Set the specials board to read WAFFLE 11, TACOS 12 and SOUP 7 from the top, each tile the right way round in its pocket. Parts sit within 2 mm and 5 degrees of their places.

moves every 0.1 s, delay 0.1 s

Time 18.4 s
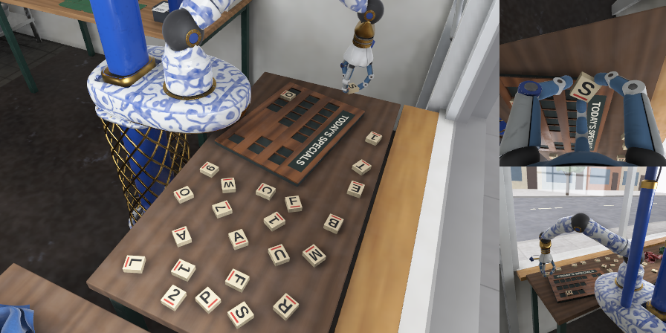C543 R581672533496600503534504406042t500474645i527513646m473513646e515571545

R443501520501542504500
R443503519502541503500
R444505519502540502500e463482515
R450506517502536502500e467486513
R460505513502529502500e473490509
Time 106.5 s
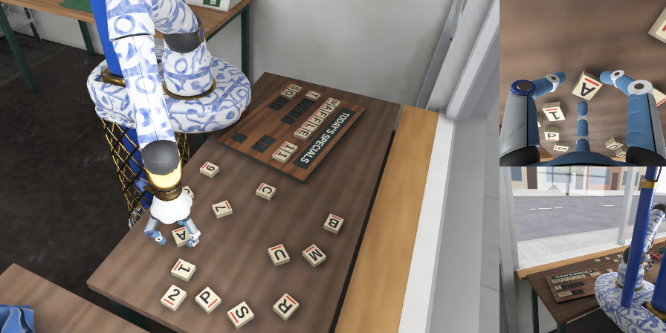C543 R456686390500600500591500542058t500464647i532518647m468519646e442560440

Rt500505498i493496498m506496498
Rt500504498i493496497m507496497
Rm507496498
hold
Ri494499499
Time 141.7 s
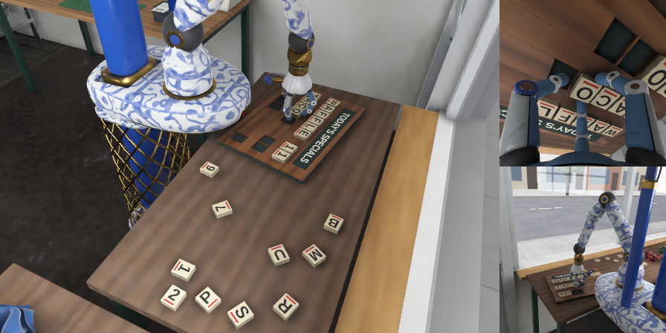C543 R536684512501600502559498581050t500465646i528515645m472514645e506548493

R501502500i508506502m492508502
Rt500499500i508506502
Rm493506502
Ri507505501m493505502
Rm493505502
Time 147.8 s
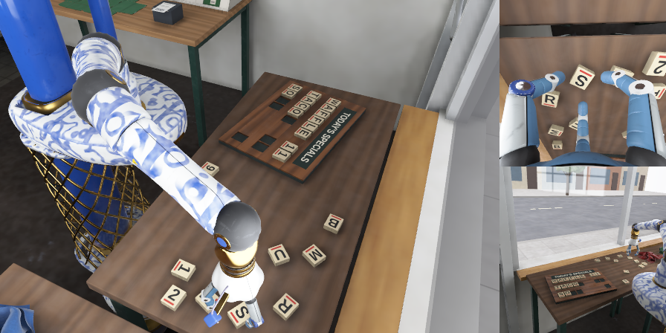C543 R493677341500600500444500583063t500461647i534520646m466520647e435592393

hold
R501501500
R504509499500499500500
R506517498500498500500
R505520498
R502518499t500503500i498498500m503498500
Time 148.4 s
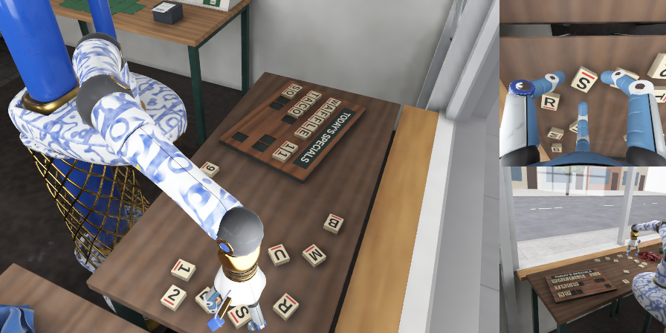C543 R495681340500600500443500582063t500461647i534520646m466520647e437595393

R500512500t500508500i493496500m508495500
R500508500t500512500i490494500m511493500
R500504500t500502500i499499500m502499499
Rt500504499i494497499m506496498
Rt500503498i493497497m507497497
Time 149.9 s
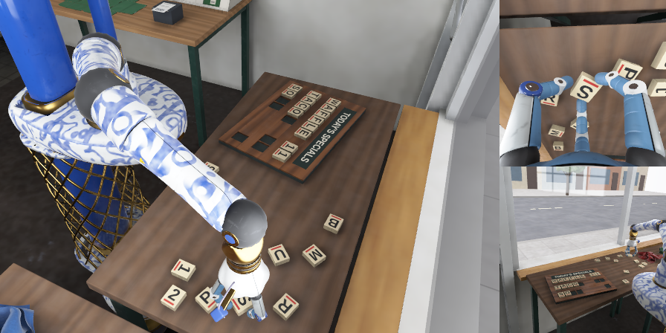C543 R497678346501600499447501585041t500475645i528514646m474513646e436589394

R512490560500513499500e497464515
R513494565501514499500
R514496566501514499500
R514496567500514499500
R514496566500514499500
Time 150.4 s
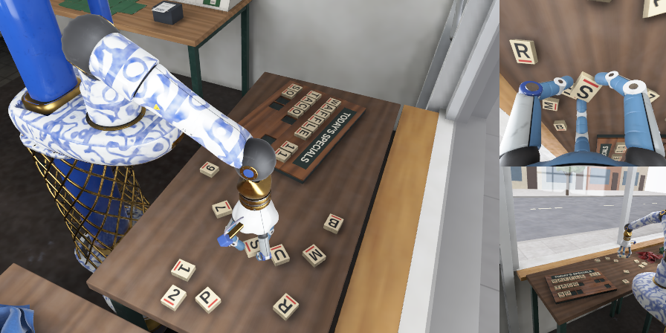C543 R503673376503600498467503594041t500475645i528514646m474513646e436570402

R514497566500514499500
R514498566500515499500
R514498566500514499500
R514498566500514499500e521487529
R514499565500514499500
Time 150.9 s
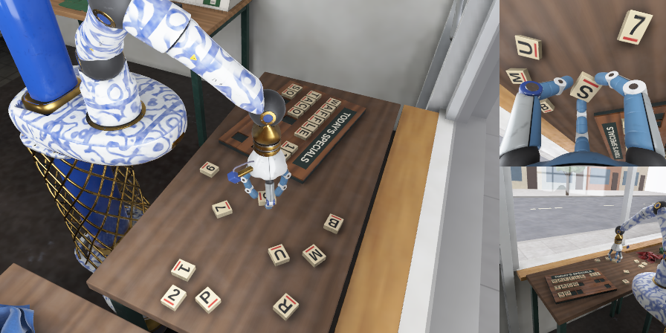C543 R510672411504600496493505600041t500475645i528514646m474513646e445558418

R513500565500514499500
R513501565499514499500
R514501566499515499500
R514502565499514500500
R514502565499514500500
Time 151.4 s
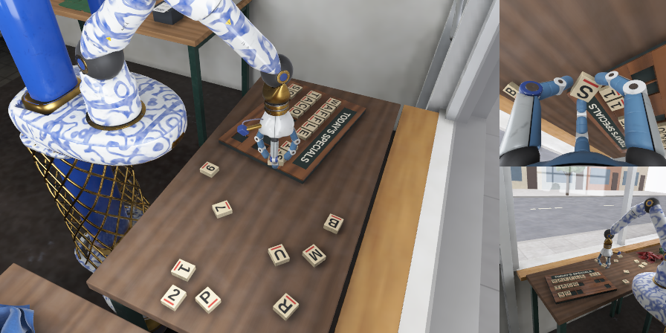C543 R518672446505600493519506598041t500475645i528514646m474513646e458553437

R514502565499514499500
R513503565499514499500
R514503565499514499500
R514504565499514499500
R512504558499513499500e517516533
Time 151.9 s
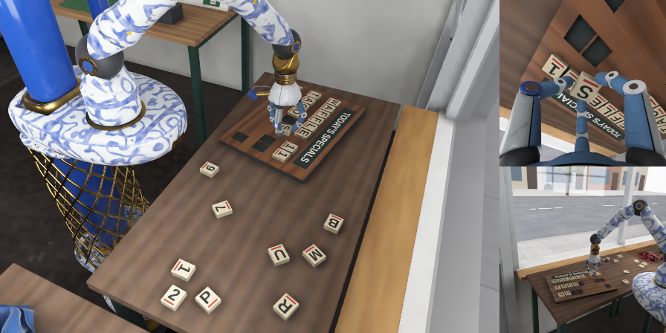C543 R525674480503599489543508590041t500475645i528514646m474513646e470557459

R509503548500511499500
R507502534500507500500
R505501522500504500500
R503500511
R500500503500501499500
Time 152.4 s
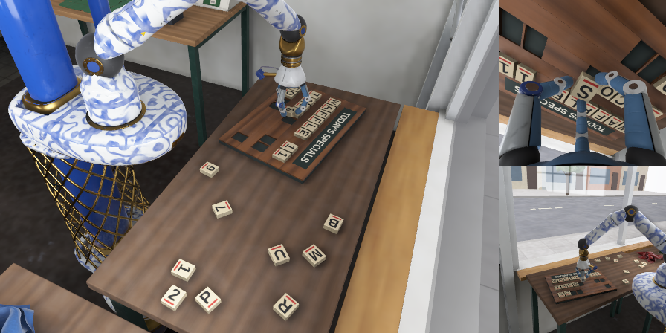C543 R530675503502599487558509581041t500475645i528514646m474513646e476564472

hold
hold
hold
hold
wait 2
R502510500502500500500
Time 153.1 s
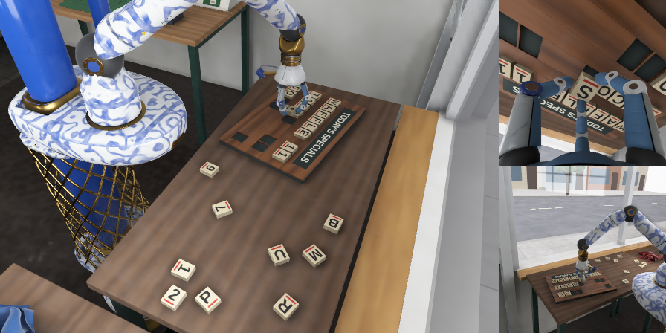C543 R530675503502599487558509581041t500475645i528514646m474513646e476564473

R503520500504500500500
R502520500
R500512500
R500505500
R500502501
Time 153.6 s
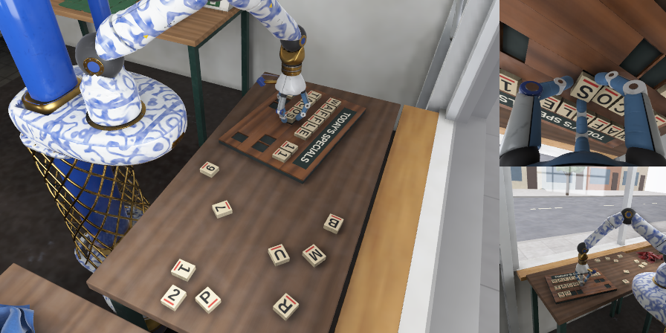C543 R531683504502600491558506581041t500475645i528514646m474513646e479568472

R500501503501499500500
R499501504502499500500
R500501502505500501500
R500503500508500502500
R500503498508500501500t500496501i497501499m504501499
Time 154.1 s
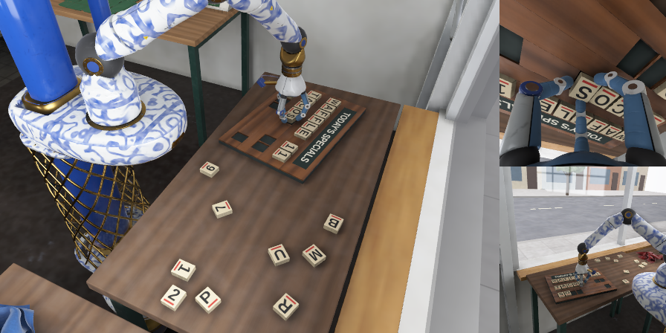C543 R531683505501600496558503581040t500475645i527513646m473511646e480569471

R500503497506500501500t500491501i503505500m498505500
R500501498504500501500t500487502i507507501m494507501
Rt500488501i507507501m493508501
Rt500490502m493508501
Rt500491501i502501500m494507501
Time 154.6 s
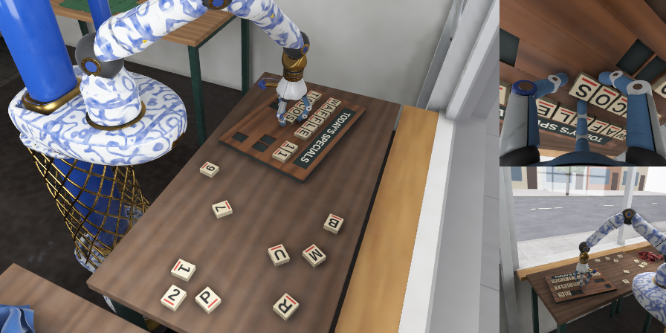C543 R531684504500600504558497582057t500464646i533519647m469517646e480570465

R500501500t500493501
R499496499t500493501
R499489498500501500500
R497482494500504500500t500501500m500499500
R493480488500508500500t500504500m502498500
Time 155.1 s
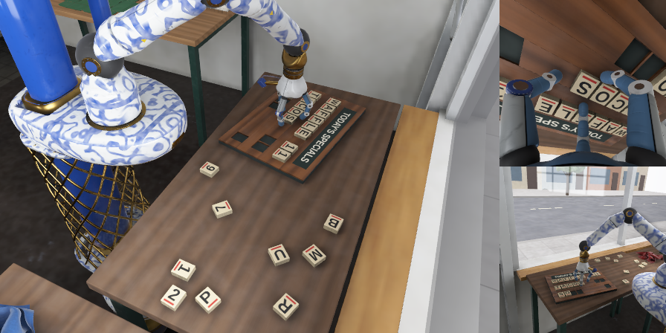C543 R531681504500600503559497581068t500456647i534519647m464522647e479568465

R488482476500515500500m502497500
R482487465499522500500
R476491455499529501500
R472494448499534501500
R471496445499536501500
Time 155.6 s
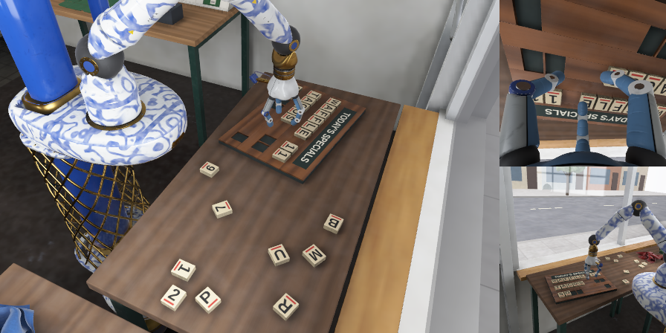C543 R522674487501600503585497553063t500460647i534519647m466520647e470557459

R470497445499536501500
R470498445500536501500
R471499444500536501500
R471501444499536501500
R471502445499535501500
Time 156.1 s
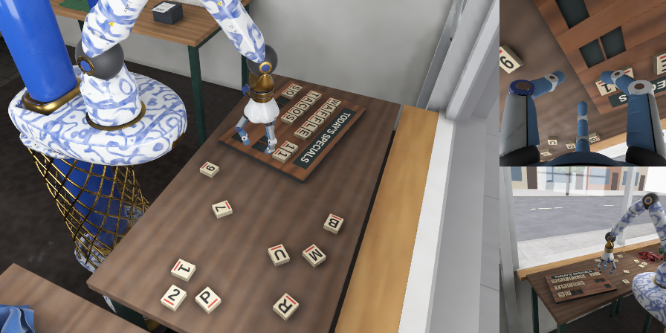C543 R506673457502600501599498489063t500460647i534519647m466520647e456546452

R470503445499536502500
R471504445500536502500
R471506445500536501500
R472507446499535501500
R475506453499530501500e492503481
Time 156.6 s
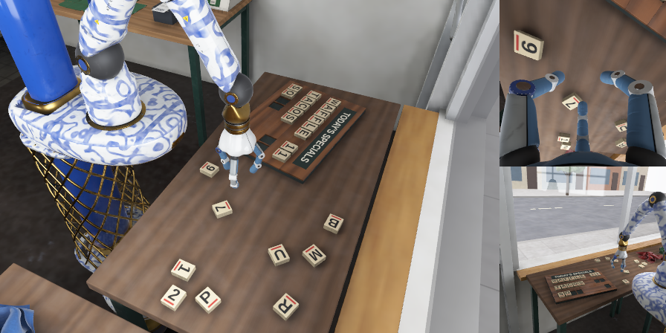C543 R490675428501600501572500431063t500460647i534519647m466520647e449544444

R480505461499525501500
R485504472500518501500
R491502483500511500500
R496501492499505500500
hold
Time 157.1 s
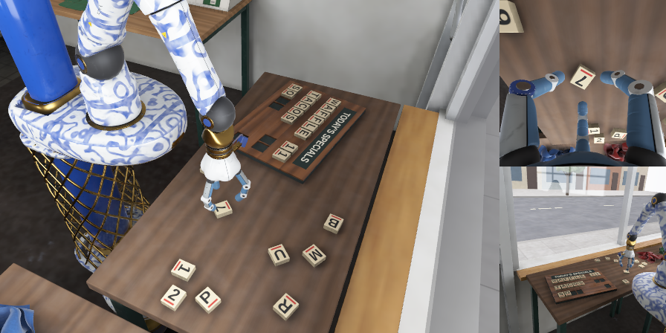C543 R482677412500600501543500410063t500460647i534519647m466520647e446546436

hold
hold
R498509503500501500500
R497518506
R497520505
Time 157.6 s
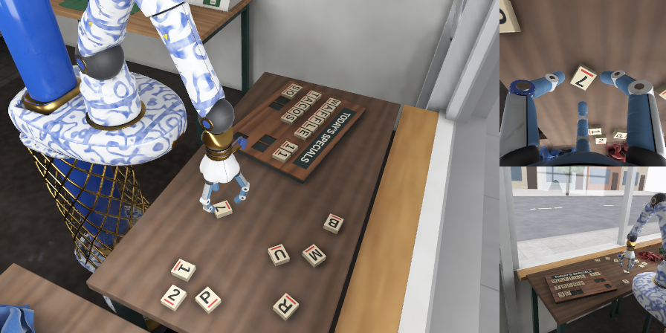C543 R481680413500600500542500409063t500460647i534519647m466520647e447546436

R498517502t500504500i498499500m503498500
R499513501t500509500i493496500m508496500
R500508501t500512500i490494500m511494500
R501503500t500504499i495497499m506497499
R500501500t500502500i499499500m501499500
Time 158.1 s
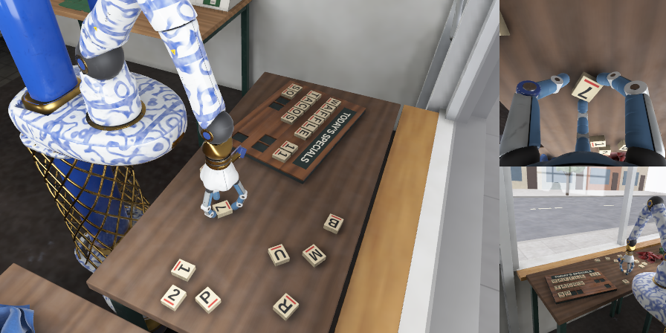C543 R481687414500600500542500409047t500470647i528516647m472516647e452551433

Rt500502499i498499499m503499499
Rt500506499i493497499m508496498
Rt500507498i491496498m510495497
hold
R500496500
R500490500
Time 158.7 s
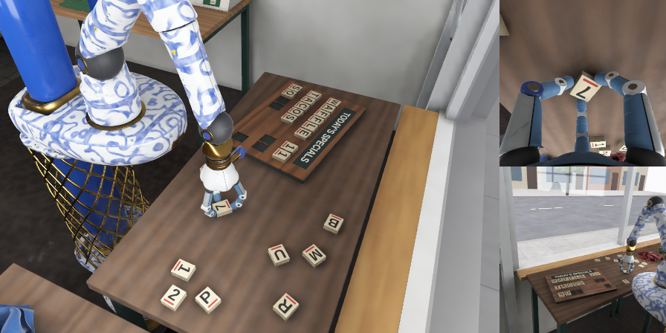C543 R481687414500600500542500409040t500476645i527513647m474512647e452551433

R501483504500497500500
R502479509500492500500
R503477519501483501500
R504476529501474502500
R506480540500464502500
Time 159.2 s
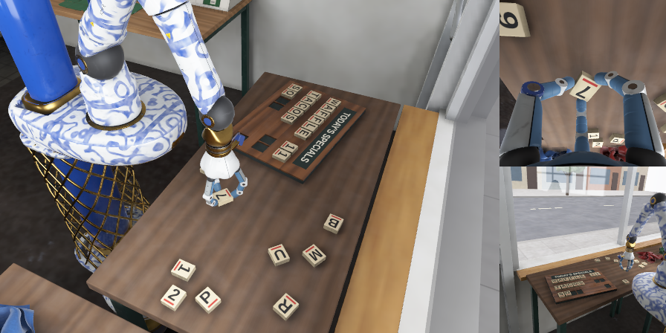C543 R482679418500600500553500415039t500477645i527513647m474512646e447545438

R508486549500457502500
R509492554500453503500
R509495555499451503500
R509498555499452503500
R508500555499452503500
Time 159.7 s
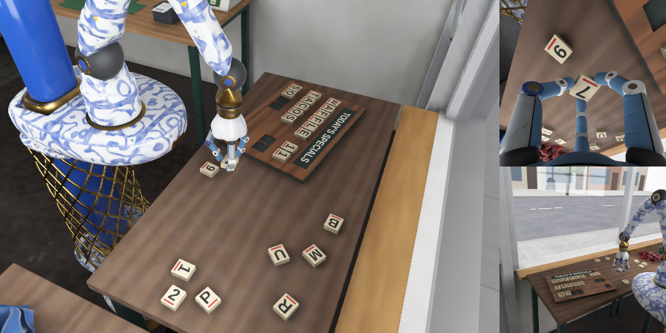C543 R486672443496600497597503477039t500477645i527513647m474512646e445540450

R508503555498452502500
R508505555498452501500
R507506550498456501500
R506506542499463500500
R504504531499472500500e510505509
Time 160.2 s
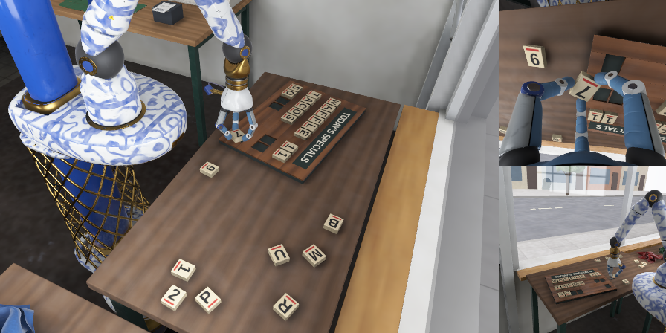C543 R490673472498599489580508559039t500477645i527513647m474512646e452542461

R502503521500482500500
R502502511500490500500
hold
hold
hold
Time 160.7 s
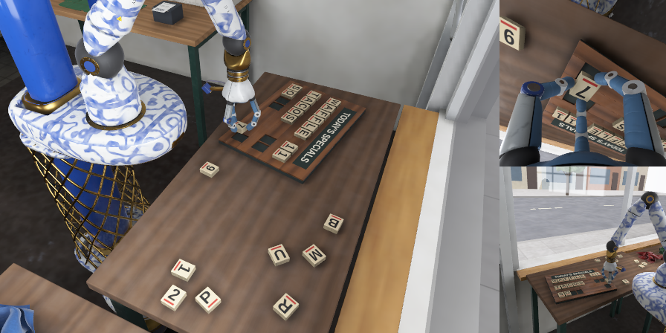C543 R492675482502599488558509581039t500477645i527513647m474512646e456544464

R500511499502500500500
R500521499503499500500
R500520499
R499512500
R499505501
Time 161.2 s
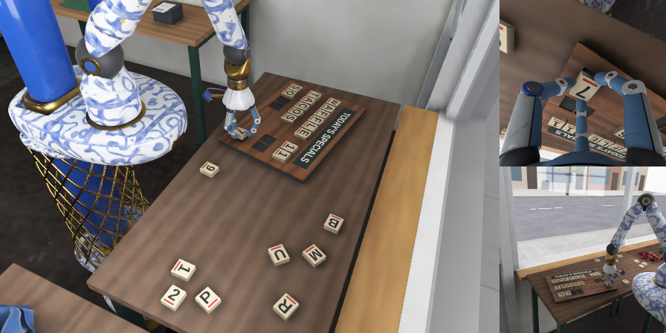C543 R492681482502600490557507582039t500477645i527513647m474512646e460547464

R500502501
R500501502
R500500504501500500500
R500501502505500500500
R500502499508500501500
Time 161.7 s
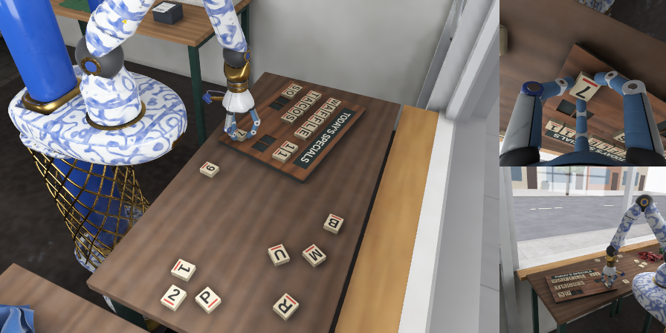C543 R492683483502600491558507582039t500477645i527513647m474512646e462548465

R500503497508500501500t500496501i496501499m505501499
R500503498506500501500t500489502i502504500m498505500
R500502498504500501500t500485502i506507500m493508500
Rt500488501i507507500m493508500
Rt500490500i506505500m492507500
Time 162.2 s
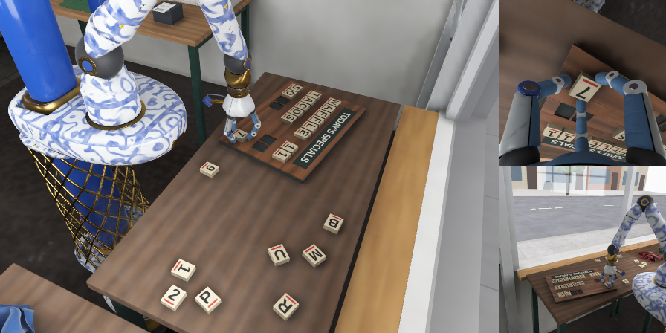C543 R492684482500600502558498582047t500469646i529515646m472514646e462550457

Rt500492500i503502500m494506500
Rt500493501m495505501
hold
R500496500t500499501i498499500m500500501
R500490500t500504500i493496499m506496500
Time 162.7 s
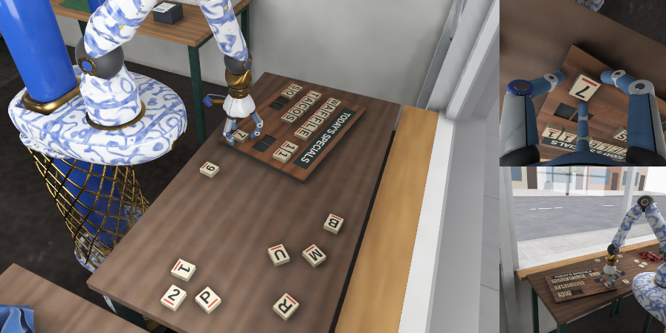C543 R492684482500600502557498582064t500460646i534520646m465521646e462550456

R498484496500503500500t500507499m508494499
R496480489500508500500t500501500i501501500m500499500
R494482478500517500500m497501500
R491486466500526500500
R489491454500535501500
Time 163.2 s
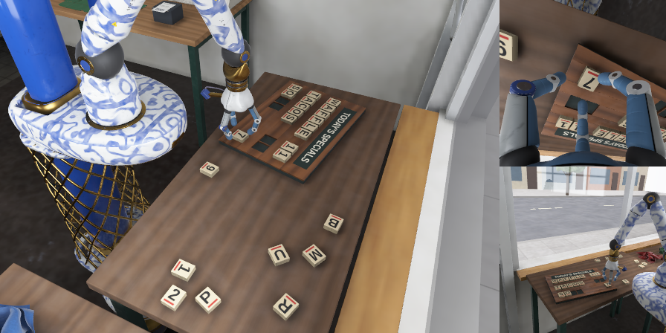C543 R490676477501600502567498574058t500462646i531518646m468518646e454544453

R486494445500541501500
R485496441499545501500
R484497440499546501500
R484497440499546501500
R484498440499546500500
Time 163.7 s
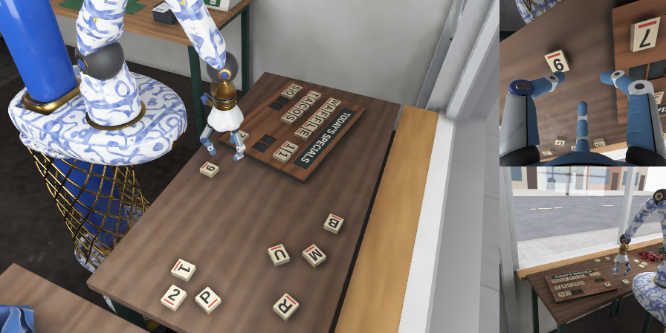C543 R483673449501600502600499509062t500461647i533519646m466519646e442539446

R485499440499546500500
R485500440499545501500
R484502440500545501500
R484503440500545501500
R484504440499546501500e498511478
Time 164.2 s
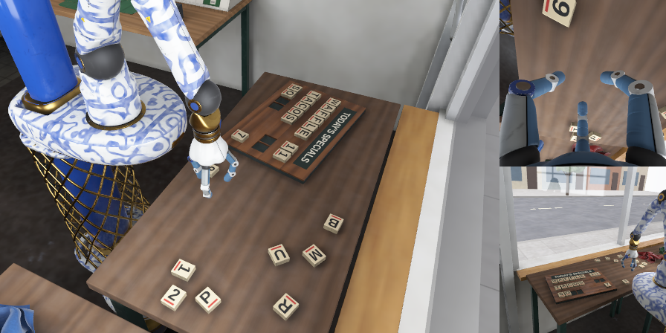C543 R475673418501600501573500432062t500461647i533519646m466519646e437541438

R485505440499545501500
R485505440499545501500
R485506440499545501500
R487506447499541500500
R489505455499534500500
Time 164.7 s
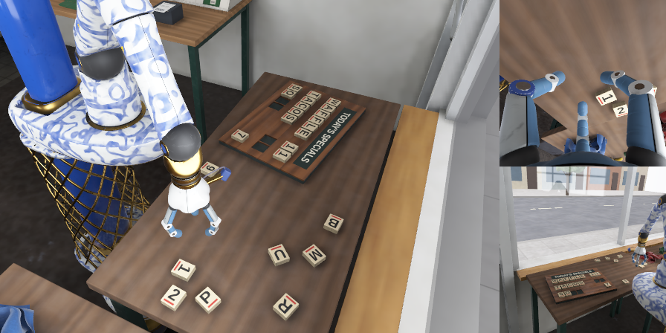C543 R466675386500600501498501400062t500461647i533519646m466519646e437548425

R492504467499525500500
R495503478499517500500
R497501489499509500500
hold
R500500500500500500500
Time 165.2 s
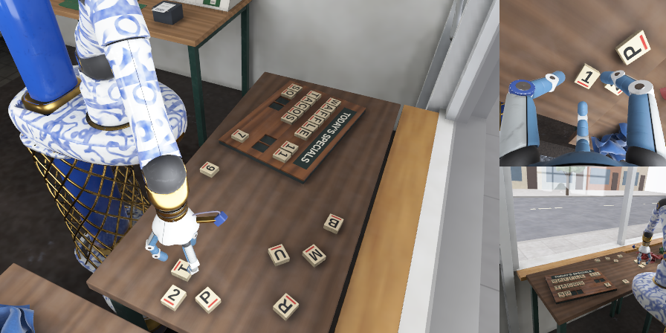C543 R462677370500600500457500410062t500461647i533519646m466519646e439554419

hold
hold
R501506500
R503516500
R503520499
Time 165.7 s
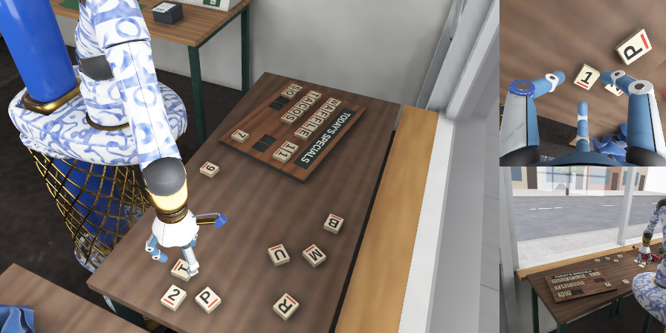C543 R462679370500600500457500410062t500461647i533519646m466519646e439554418

R501519500t500501500m501500500
R500514500t500507500i495497500m506497500
R500510500t500512500i490494500m510494500
R500505500t500511500m510494500
Rt500503499i496497499m504497499
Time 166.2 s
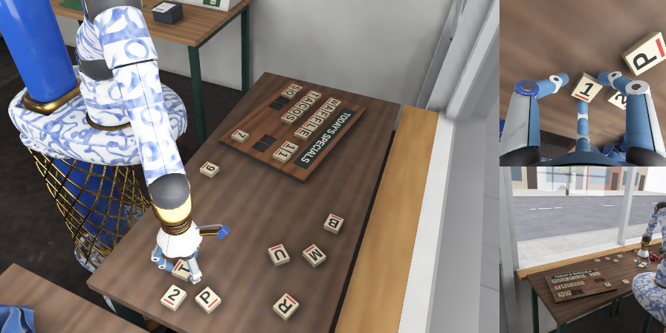C543 R463687370500600500457500410048t500469647i528516647m472516647e442560414

Rt500503499i494497498m506497498
Rt500501498
Rt500502499m506498498
hold
R499497500
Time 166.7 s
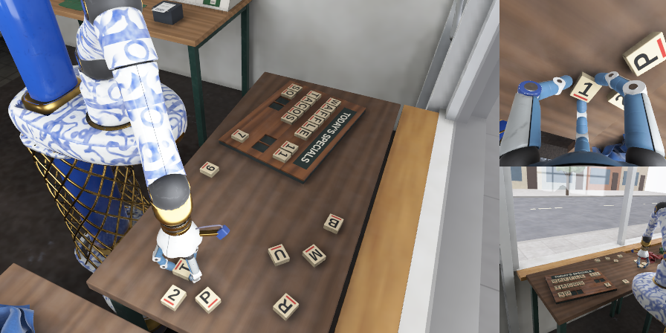C543 R463687370500600500457500410042t500473645i527514646m473513646e442560414

R500491500
R501485503
R504480509
R508478518501501501500
R514477530501502501500
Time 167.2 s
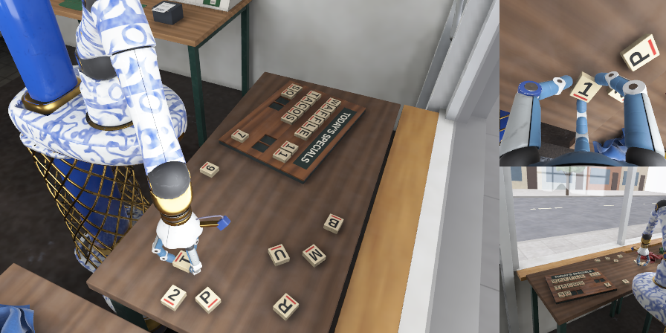C543 R464681372500600500456500410042t500474645i527514646m473513646e441556417

R519480541501502501500
R523487551502502501500
R526492557502502501500
R527495559503503500500
R526496559503503500500
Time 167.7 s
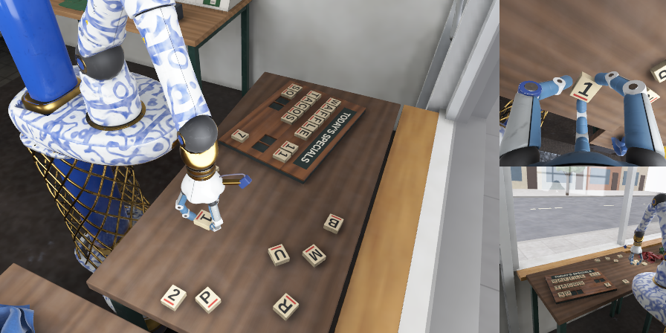C543 R475673397499600502453501412042t500474645i527514646m473513646e445547433

R526497558502503501500e508493525
R527497559502502501500e508495525
R527498559503502500500
R526499559503503500500
R526501558503503501500
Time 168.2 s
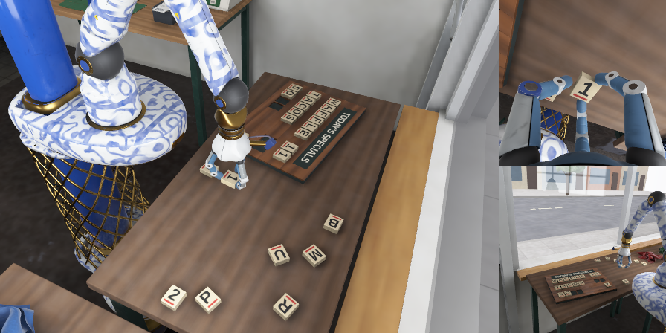C543 R489672428499600506449504414042t500474645i527514646m473513646e449543447

R527502558502503501500
R527503558502503500500
R526504558502502500500
R526504558503502500500
R525505555503503500500
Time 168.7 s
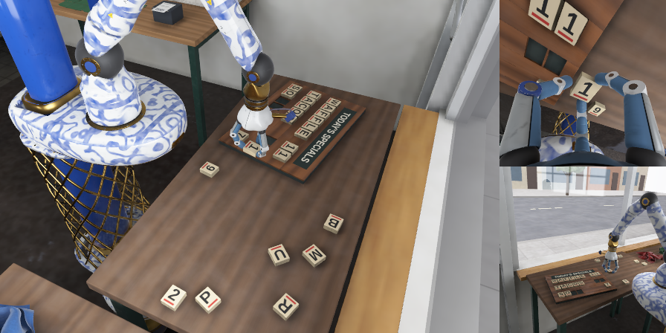C543 R503673459497600509445506417042t500474645i527514646m473513646e457545461

R521504547
R516503536
R510502524501501499500
R506501513
R503500505
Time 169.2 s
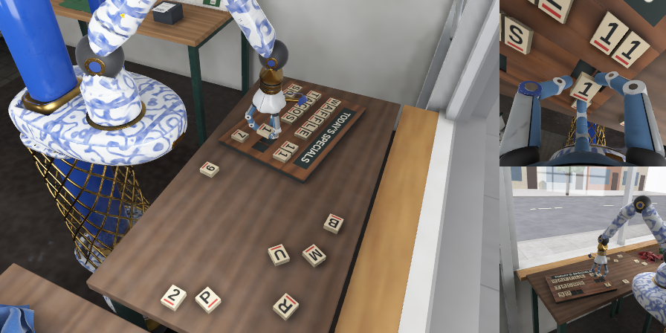C543 R512675479498599512442508419042t500474645i527514646m473513646e463549472

R501500501501500500500
hold
hold
hold
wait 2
R502510502500501499500
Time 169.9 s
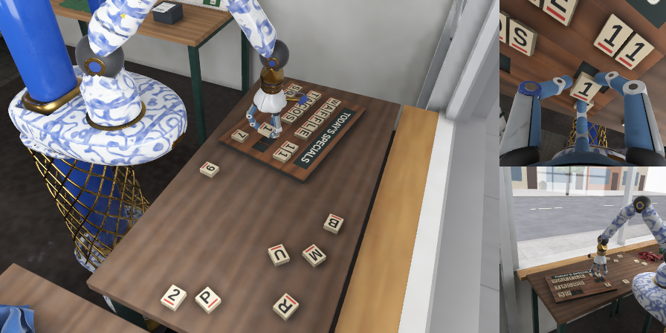C543 R513675479498599512442509419042t500474645i527514646m473513646e463550472

R504520504499501498500
R504520503
R501512501
R499506499
hold
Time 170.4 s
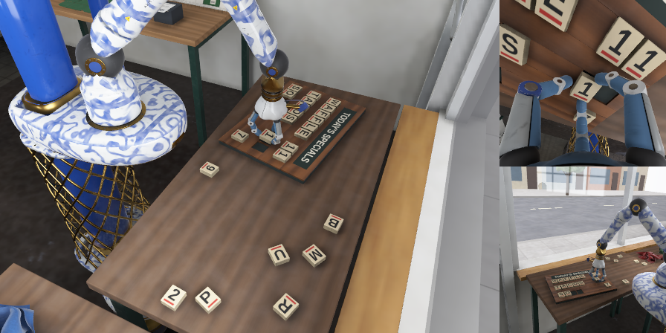C543 R514683480500599512441509420042t500474645i527514646m473513646e467554473

R501500497
R501500496499500500500
R500502497496500499500
R500503500492500498500
R500503502491500499500t500497500i498501499m504502499
